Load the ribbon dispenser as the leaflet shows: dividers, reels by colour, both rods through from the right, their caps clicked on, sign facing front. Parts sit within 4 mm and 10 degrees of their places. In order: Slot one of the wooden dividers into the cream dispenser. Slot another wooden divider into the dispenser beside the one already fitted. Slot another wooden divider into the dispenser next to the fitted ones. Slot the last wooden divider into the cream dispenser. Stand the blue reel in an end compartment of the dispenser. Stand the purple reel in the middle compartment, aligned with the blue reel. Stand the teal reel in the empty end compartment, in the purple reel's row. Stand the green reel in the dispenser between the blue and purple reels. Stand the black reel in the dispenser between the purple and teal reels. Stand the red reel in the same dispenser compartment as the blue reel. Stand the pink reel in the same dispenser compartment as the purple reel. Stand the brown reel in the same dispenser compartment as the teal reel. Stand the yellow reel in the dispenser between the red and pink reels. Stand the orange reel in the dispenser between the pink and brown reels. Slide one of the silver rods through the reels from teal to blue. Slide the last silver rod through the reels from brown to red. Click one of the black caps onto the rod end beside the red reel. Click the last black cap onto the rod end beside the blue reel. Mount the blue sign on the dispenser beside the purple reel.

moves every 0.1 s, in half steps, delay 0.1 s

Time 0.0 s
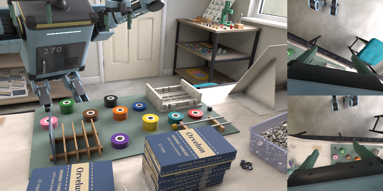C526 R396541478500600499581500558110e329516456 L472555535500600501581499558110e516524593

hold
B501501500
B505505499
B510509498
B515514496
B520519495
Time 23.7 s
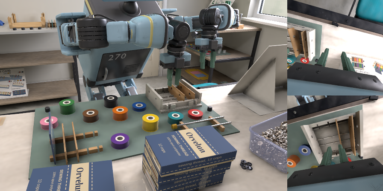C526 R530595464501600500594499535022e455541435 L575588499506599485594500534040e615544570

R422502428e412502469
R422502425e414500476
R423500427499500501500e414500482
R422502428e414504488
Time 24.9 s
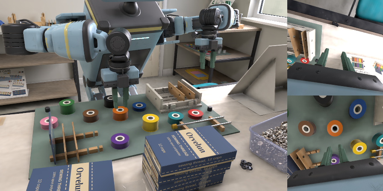C526 R480596416501600500594499535022e402545430 L575588499506599485594500534040e615544570

R422502428
R422502428e459502513
R425500431
R431500434
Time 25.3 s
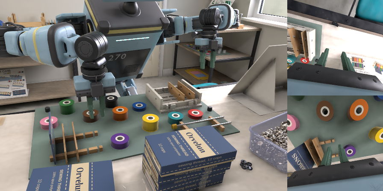C526 R463596400501600500594499535022e392547433 L575588499506599485594500534040e615544570

R445504448
R460506463
R479512482
R493518493
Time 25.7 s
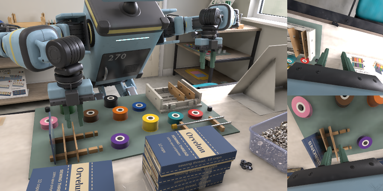C526 R452597390501600500594499535022e389548434 L575588499506599485594499534040e615544570

hold
R500504500
hold
hold
R501508499
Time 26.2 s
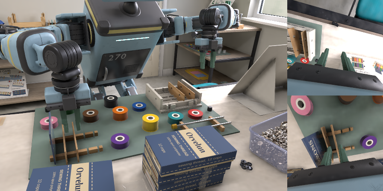C526 R452599389501600500594500535022e389549434 L575588499506599485594499534040e615544570

R501518499
R503532500
R504538499
R504534499
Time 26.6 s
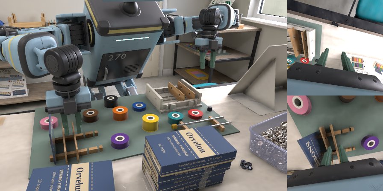C526 R453604389500600500594500535022e389551434 L575588499506599485594499534040e615544570

R503522500500500500478
R501510501
hold
R501502499
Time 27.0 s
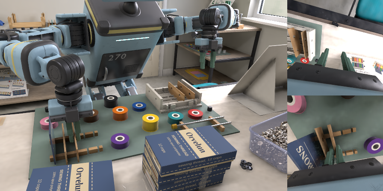C526 R453608389500600500594500535003e390552433 L575588499506599485594499534040e615544570

hold
hold
R500488500
R500470500
R503444503e503476500
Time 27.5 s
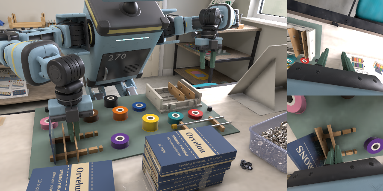C526 R453606389501600500594500535003e390551433 L575588499506599485594499534040e615544570

R507430507e506468500
R523438523
R541458541
R560478559500500500500
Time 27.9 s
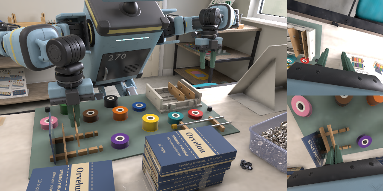C526 R457594393501600499594500535003e392546433 L574588499506599485594499534040e615544570

R572490572499500499500
R579496579e535486490
R579496579
R581496578499500499500
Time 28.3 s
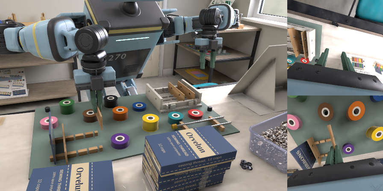C526 R470592406501600499594500535003e397544432 L574588499506599485594499534040e615544569

R582496579
R581496580
R581496580499500499500e571484491
R581496580e575478496
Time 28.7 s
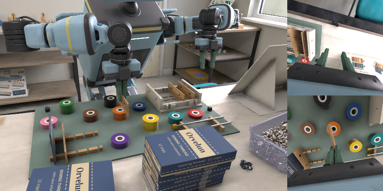C526 R489591426501600498594500535003e414541428 L575588499506599485594499534040e615544569

R581496580
R579496579499500499500
R579496579
R581496580e595486515
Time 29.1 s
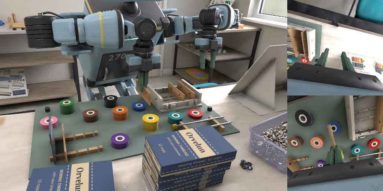C526 R506590443501600496594500535003e433538429 L575588499506599485594499534040e615544569

R581498580499500499500e596484522
R578496578e593486528
R574498573e589490532
R558504558
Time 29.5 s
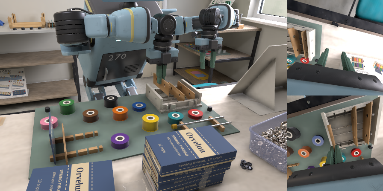C526 R523589461502600495594500534003e453535435 L575588499506599485594499534040e615544569

R541514541499500499500
R521530521
R507544507
R501540501
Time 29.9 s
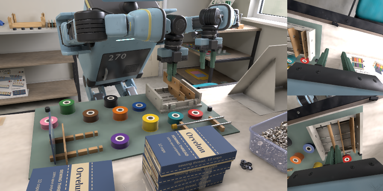C526 R531594468502600494594500534003e460538438 L575588499506599485594499534040e615544569

R500526500
R500514500
hold
R500500500
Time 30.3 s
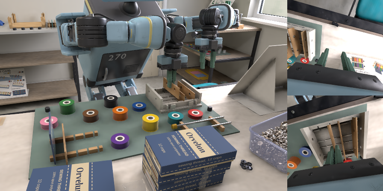C526 R531599468502600494594500534003e461540437 L575588499506599485594499534040e615544570

hold
R500500500
R500506500
R499512501
R496510501
R493506499501500501500
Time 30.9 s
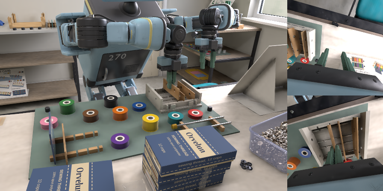C526 R531600468502600495594500534003e460540437 L575588499506599485594499534040e615544570

R494506500501500501500
R497506503503498500500
R500506503506498503500
R500506500507500504500
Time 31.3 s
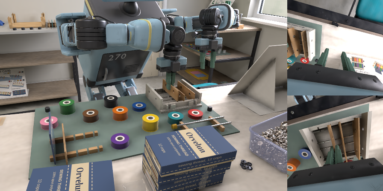C526 R530601469502600496594499534003e460541437 L575588499506599485594500534040e615544570

R504504501
R506506503504500501500
R503506500
R499506499
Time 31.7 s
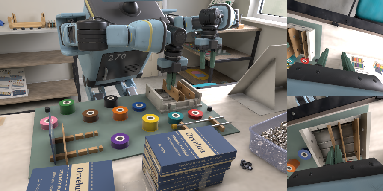C526 R530602469500600500594500534003e461543437 L574588499506599485594499534040e615544570

hold
hold
hold
R500506500
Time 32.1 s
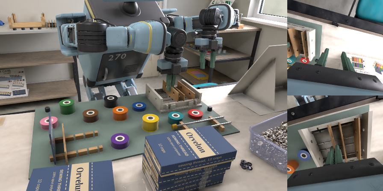C526 R530603469500600500594500534003e460543437 L575588499506599485594499534040e615544570

R500514500
R500518500
R500516500500500500510
hold
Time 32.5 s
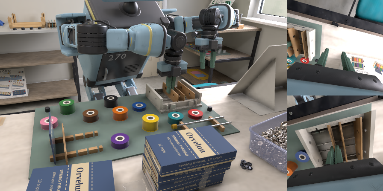C526 R530606469500600500594500534004e461545436 L575588499506599485594499534040e615544570

hold
R500500500
R500498500
R500488500
R499472499
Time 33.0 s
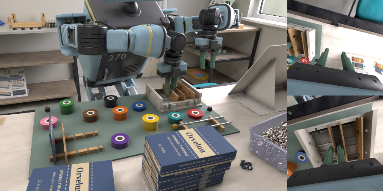C526 R530605469500600500594500534013e461545436 L575588499506599485594499534040e615544570

R497452497
R491440492500500500509e486462503
R476450476
R459470459
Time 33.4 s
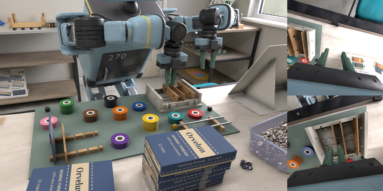C526 R528594466500600500594500534022e457538436 L575588499506599485594500534040e615543570

R438488441
R423496430
R419502425
R419502425e405506482
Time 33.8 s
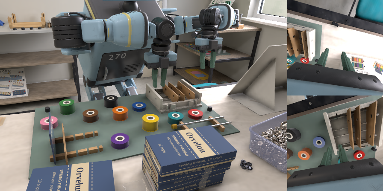C526 R513593452501600500594499534022e439540430 L574588499506599485594500534040e615544570

R419502425e407502489
R419500425
R421500424
R419502422
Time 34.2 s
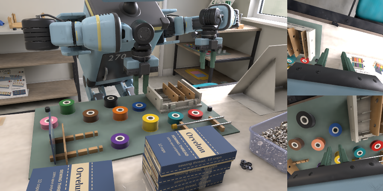C526 R496593435501600500594499534022e419541428 L575588499506599485594500534040e615544570

R418502424
R419500425e422506513
R419500425
R421500424
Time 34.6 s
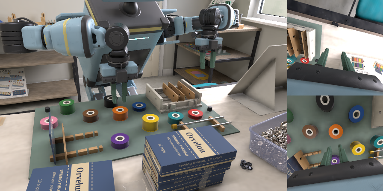C526 R478593419501600500594499534022e402544430 L575588499506599485594500534040e615544570

R419502425
R419502425
R419500425e458504517
R419500425e465500516
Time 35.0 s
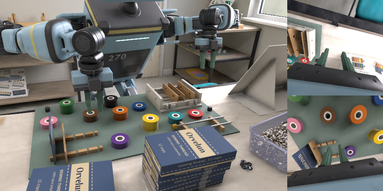C526 R463593404501600500594499534022e393546433 L575588499506599485594500534040e615544570

R423500430
R432504438
R450512453
R469520469
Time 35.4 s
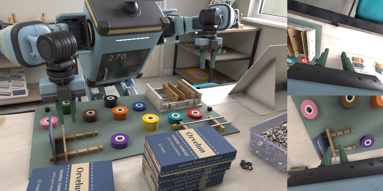C526 R447594389501600500594499534022e386548436 L574588499506599485594499534040e615544570

R486526486
R496528496
R500520500
R500522500500500500500
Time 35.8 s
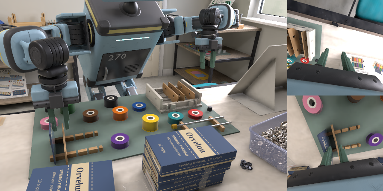C526 R445597387500600499594500534022e385549436 L575588499506599485594500534040e615544570

hold
hold
R500528500
R503538500
R504556499
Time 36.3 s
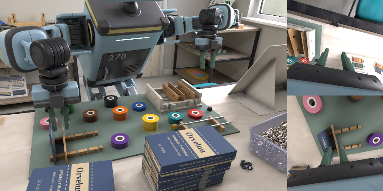C526 R445597387499600498594501534022e386549436 L575588499506599485594500534040e615544569

R504574496
R500582494
R499508490501500499500
hold
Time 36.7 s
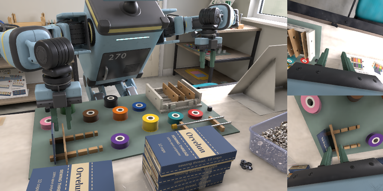C526 R446597387497600497594504534022e388549435 L575588500506599485594500534040e615544570

hold
hold
hold
R500510503501500499500
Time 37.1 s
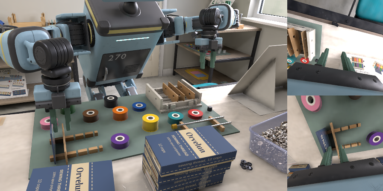C526 R446597386498600497594503535022e387549435 L575588499506599485594500534040e615544570

R500510503
R499508504501500499493
R500506506503502497500
R500504506504502496500
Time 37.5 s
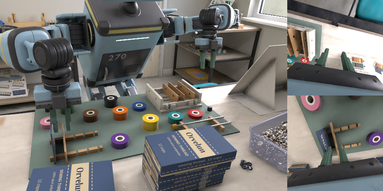C526 R446597386498600497594502535015e387549435 L575588499506599485594500534040e615544570

R500502506504502496500
R501500507
R501500504503500497500
hold
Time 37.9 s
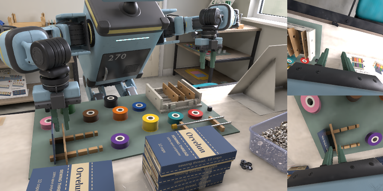C526 R446597387500600499594500534015e387549435 L575588499506599485594499534040e615544570

R500500500
hold
hold
R500494500
R500490500
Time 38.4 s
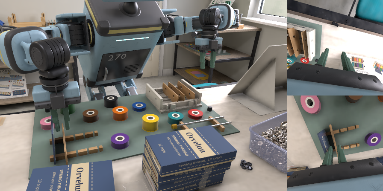C526 R446597387501600500594499534015e386549435 L575588499506599485594499534040e615544570

R500488500
R500492500
hold
hold
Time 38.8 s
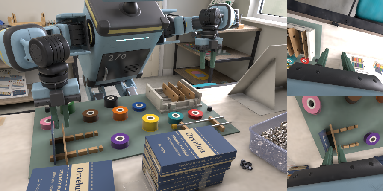C526 R446595387501600500594499534015e386549435 L575588499506599485594499534040e615544570

R501502499499500504497
R503504500496500507500
R503508500496500507500
R501516499
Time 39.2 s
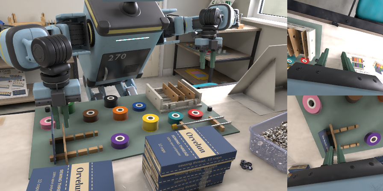C526 R446595387498600498594502534012e387549435 L575588499506599485594499534040e615544570

R500528500
R499538499
R499542499
R500542500
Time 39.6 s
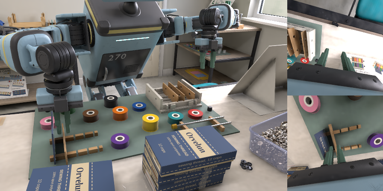C526 R447602386497600498594503534012e387551435 L575588499506599485594499534040e615544570

R500532500
R500518500500500500488
R500508500
R500504500
